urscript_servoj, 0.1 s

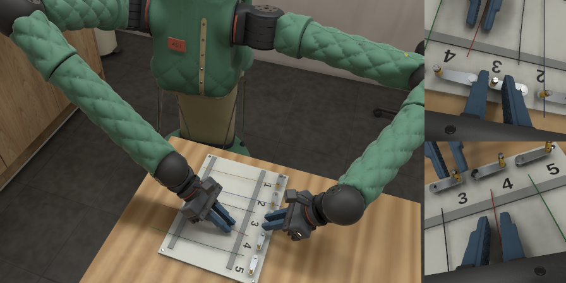R joints 118 8 -129 101 139 -4 156, 749 260 823, 18 74 -64, 97 -23 0, 14. L joints 100 69 -105 102 136 -69 104, 727 359 838, -9 -70 -71, -99 13 0, 18. Torso joints 460. Base. Camera 1289 333 1679, -68 -15 -71, -22 98 1
servoj([2.0630, 0.1362, -2.2562, 1.7578, 2.4243, -0.0731, 2.7227]) # right
rq_move(222) # right
servoj([1.7534, 1.2014, -1.8293, 1.7739, 2.3721, -1.1958, 1.8138]) # left
rq_move(214) # left
set_torso([0.460])
set_base([0.000, 0.000, 0.0000])

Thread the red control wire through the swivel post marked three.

servoj([2.0613, 0.1369, -2.2557, 1.7565, 2.4240, -0.0759, 2.7220]) # right
rq_move(255) # right
servoj([1.7524, 1.2023, -1.8285, 1.7756, 2.3681, -1.1905, 1.8106]) # left
rq_move(255) # left
set_base([0.000, 0.000, 0.0001])
